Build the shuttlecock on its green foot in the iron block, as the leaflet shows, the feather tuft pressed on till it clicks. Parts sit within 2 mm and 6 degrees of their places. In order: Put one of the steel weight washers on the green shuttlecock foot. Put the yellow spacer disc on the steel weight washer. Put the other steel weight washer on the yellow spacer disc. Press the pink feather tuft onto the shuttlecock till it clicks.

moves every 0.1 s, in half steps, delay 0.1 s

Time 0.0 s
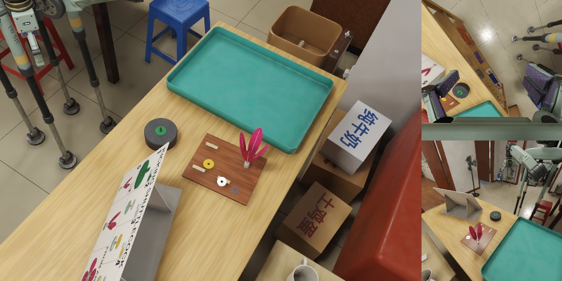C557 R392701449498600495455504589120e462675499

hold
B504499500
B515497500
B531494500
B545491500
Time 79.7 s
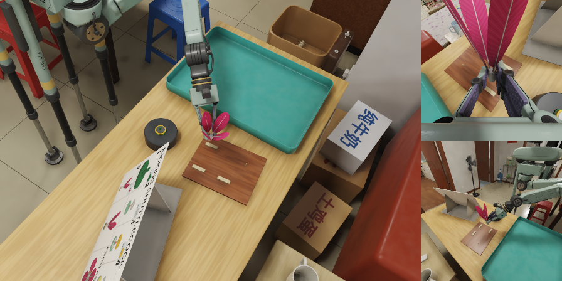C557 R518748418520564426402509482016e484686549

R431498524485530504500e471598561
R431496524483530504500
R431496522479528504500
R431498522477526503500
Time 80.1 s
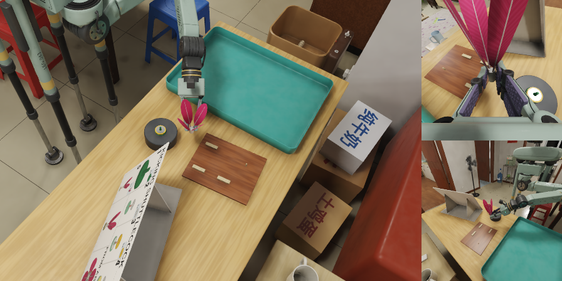C557 R503748424502557418400506502016e478704561

R429500524475524503500
R433502525477522503500
R437506523479518504500
R446512518484514502500
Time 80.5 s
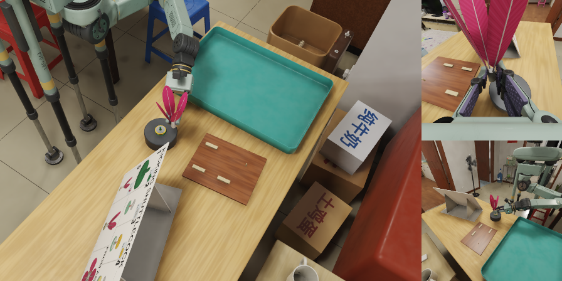C557 R489747429487543411402506517016e467728569

R460518512488510501500
R477522507
R490516503
R498506502500502500500
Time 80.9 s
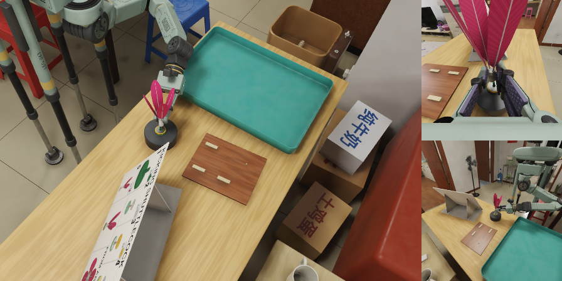C557 R481751432480534408403507523016e458741571

hold
hold
hold
R500500500
hold
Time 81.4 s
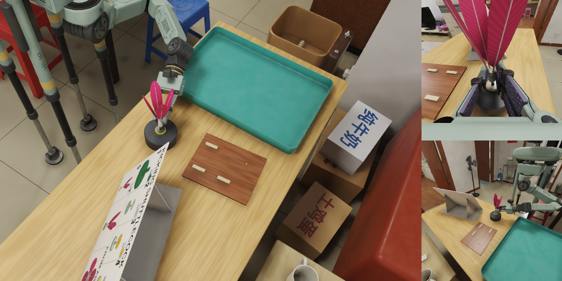C557 R480751432479534408403507524016e458741571

hold
R500502500
R498506498
R498510498502500500500
R498510498
R500512500
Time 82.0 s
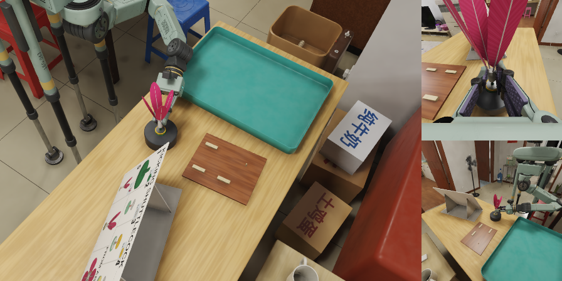C557 R480753432479535409403507524016e458741571

R500512500
R500512500
R500510500
R500510500
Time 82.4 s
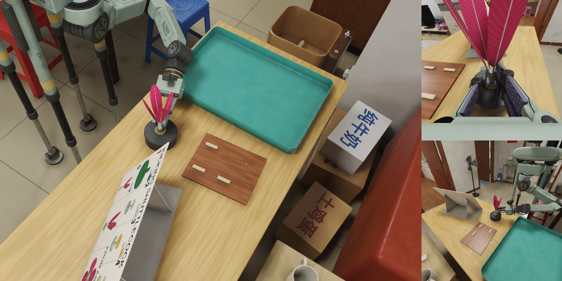C557 R480755432479535409403507524016e458742571

hold
R500502500
hold
hold
R500504500
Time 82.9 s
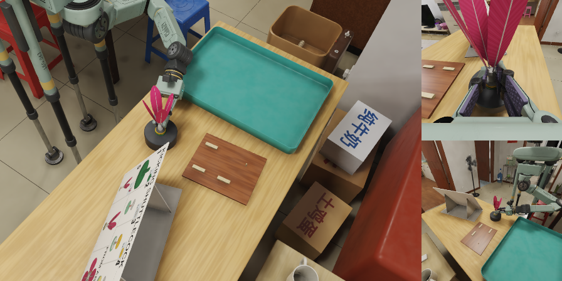C557 R480756432479535409403507524016e457743571

R500508500
R500510500
R500510500
R500514500
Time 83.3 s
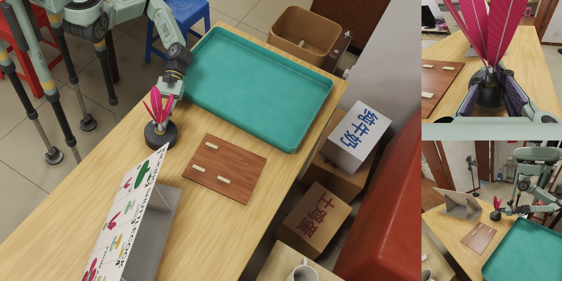C557 R480757432479534408403507524016e457744571

R500518500
R500522500
R500522500
R500522500
